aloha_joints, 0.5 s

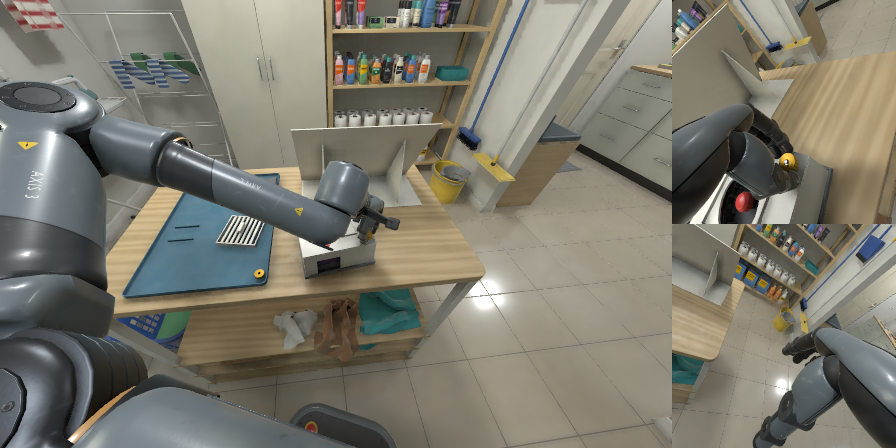R joints 7 81 52 103 -94 112 -172, 380 -418 372, 1 0 -100, 100 0 1, 96, tips 17 -13 122, 29 106 123, 6 107 125, -18 107 121. L joints 97 67 -100 134 51 -59 89, 507 40 107, 0 -1 -100, -97 24 0, 24, tips 16 -27 124, 25 -65 125, 6 -70 125, -13 -40 67. Torso joints 595. Base. Head 15 45. Camera 128 21 512, 68 18 -71, 25 -97 0
[1.691, 1.163, -1.738, 2.343, 0.894, -1.033, 1.556, 0.25, 0.016, -0.027, 0.124, 0.025, -0.065, 0.125, 0.006, -0.070, 0.125, -0.013, -0.040, 0.067, 0.121, 1.411, 0.900, 1.806, -1.645, 1.948, -3.005, 1.00, 0.017, -0.013, 0.122, 0.029, 0.106, 0.123, 0.006, 0.107, 0.125, -0.018, 0.107, 0.121, 0.595, 0.000, 0.000, 0.000, 0.254, 0.790]

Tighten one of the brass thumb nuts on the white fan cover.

[1.701, 1.106, -1.741, 2.330, 0.889, -1.146, 1.723, 0.01, 0.020, -0.059, 0.112, 0.024, -0.050, 0.119, 0.006, -0.054, 0.119, -0.013, -0.040, 0.062, 0.120, 1.410, 0.896, 1.804, -1.647, 1.944, -3.007, 1.00, 0.017, -0.013, 0.122, 0.029, 0.106, 0.124, 0.006, 0.107, 0.125, -0.018, 0.107, 0.121, 0.595, 0.000, 0.000, 0.000, 0.255, 0.790]
